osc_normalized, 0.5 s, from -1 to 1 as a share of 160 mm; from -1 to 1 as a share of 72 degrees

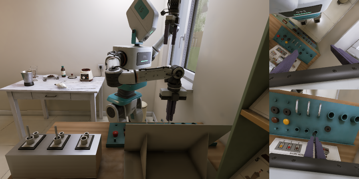R 503 -271 152, 1 0 -100, 76 65 0, 6. L 320 40 546, 0 0 -100, 0 100 0, 128. Base. Camera 720 -933 539, -54 78 -33, 81 59 5

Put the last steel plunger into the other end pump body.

[-0.303, -0.587, 0.279, 0.000, 0.000, 0.000, 0.99, 0.000, 0.000, 0.000, 0.000, 0.000, 0.000, -1.00, 0.000, 0.000, 0.000]
